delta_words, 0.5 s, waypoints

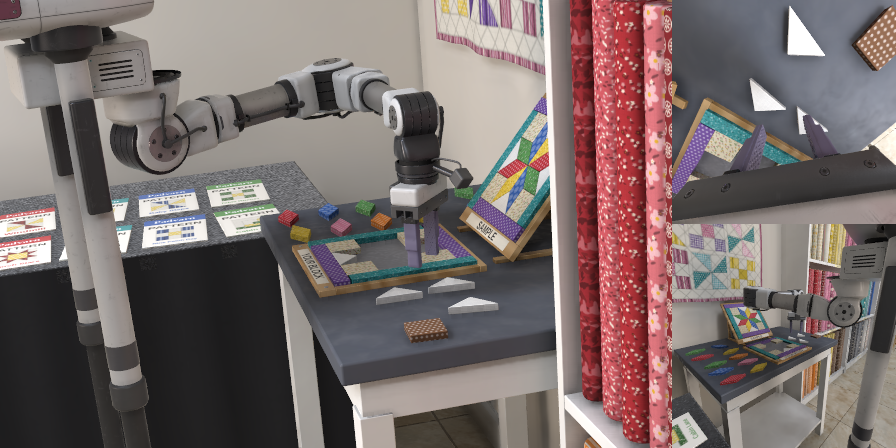R 88 553 1677, -1 100 1, -49 0 -87, 52. Base. Camera 619, -3 28 96, 100 9 0

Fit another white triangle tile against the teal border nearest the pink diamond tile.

R right 64 down 24 near 83 ccw 30 B500500500
